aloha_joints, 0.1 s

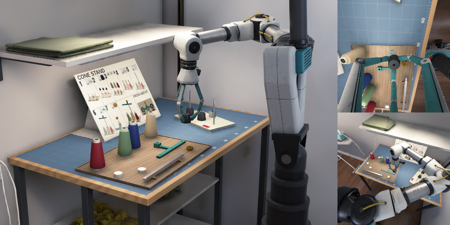R joints 102 62 -102 112 -91 82 86, 473 -239 120, 5 0 -100, -81 58 -4, 31, tips 0 -20 198, 19 11 199, -20 12 199. Torso joints 293. Camera -316 1637 772, 40 -87 -30, -91 -42 0
[1.785, 1.079, -1.774, 1.959, -1.594, 1.436, 1.496, 0.18, 0.000, -0.020, 0.198, 0.019, 0.011, 0.199, -0.020, 0.012, 0.199, 0.293]

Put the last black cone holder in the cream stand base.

[1.837, 1.261, -1.785, 1.950, -1.573, 1.484, 1.321, 0.09, 0.000, -0.003, 0.194, -0.002, -0.001, 0.192, 0.002, -0.003, 0.191, 0.293]
